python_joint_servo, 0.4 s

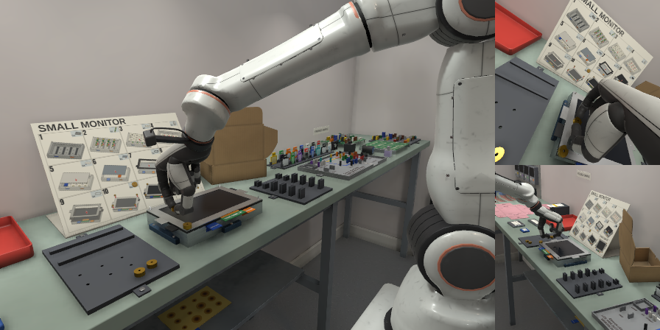R joints -25 -2 116 -45 44 44, 578 176 61, 2 0 -100, 99 -15 2, 4, tips 25 47 154, 25 83 157, 9 63 91, -15 60 81, -31 58 74. Torso joints 355. Base. Camera 11 531 339, 66 -71 -25, -73 -68 -2
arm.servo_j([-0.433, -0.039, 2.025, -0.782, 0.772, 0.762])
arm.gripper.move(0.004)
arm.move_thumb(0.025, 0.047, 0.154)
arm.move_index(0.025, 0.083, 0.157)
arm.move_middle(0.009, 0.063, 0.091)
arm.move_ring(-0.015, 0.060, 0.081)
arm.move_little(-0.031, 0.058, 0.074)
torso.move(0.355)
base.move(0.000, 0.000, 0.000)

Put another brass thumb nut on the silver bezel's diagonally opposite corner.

arm.servo_j([-0.203, -0.050, 2.030, -0.286, 0.568, 0.072])
arm.gripper.move(0.000)
arm.move_thumb(0.025, 0.050, 0.153)
arm.move_index(0.026, 0.079, 0.155)
arm.move_little(-0.030, 0.058, 0.074)
